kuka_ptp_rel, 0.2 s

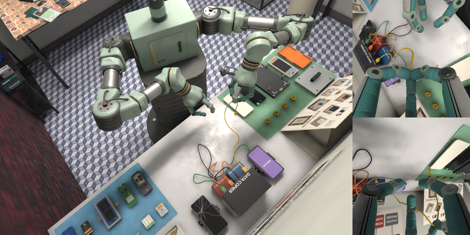R joints 101 16 -100 137 78 -77 54, 369 80 950, 34 49 -80, -25 87 43, 32, tips 0 -24 147, 21 12 147, -21 12 147. L joints 86 62 -63 135 123 -96 115, 409 186 1019, 30 -40 -86, -94 -24 -22, 0, tips 0 6 133, 7 -5 134, -7 -5 133. Torso joints 309. Base. Camera 871 -105 1873, -49 4 -87, 30 95 -12

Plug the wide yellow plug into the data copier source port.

R: PTP_REL {A1 -1.96, A2 0.69, A3 1.17, A4 -0.42, A5 -0.50, A6 1.02, A7 5.55}
R: GRIP(32.4)
L: GRIP(1.1)
